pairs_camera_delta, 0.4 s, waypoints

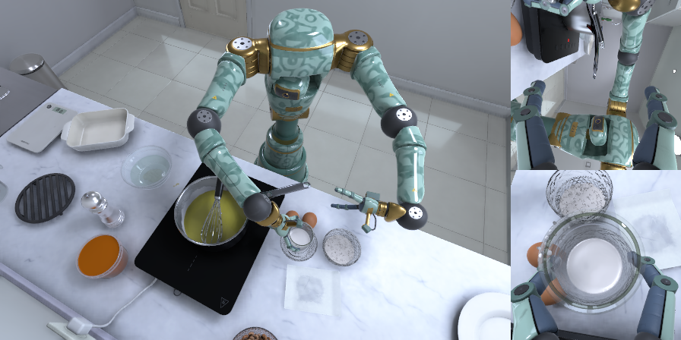R 118 180 714, 66 54 52, -27 82 -50, 57, tips 0 -37 96, 0 31 97. L 206 73 679, -94 -20 28, -15 -50 -85, 83, tips 0 50 96, 0 -49 97. Camera 800, -1 -53 -85

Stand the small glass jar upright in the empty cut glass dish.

R: position x=+1 y=+17 z=+27 grip=-15 thumb thumb_x=+0 thumb_y=+26 thumb_z=-3 index index_x=+0 index_y=-35 index_z=-11 | L: position x=+0 y=+0 z=+0 rotation rx=-0.1 ry=+0.1 rz=+0.0 thumb thumb_x=+0 thumb_y=+0 thumb_z=+0 index index_x=+0 index_y=+1 index_z=+0
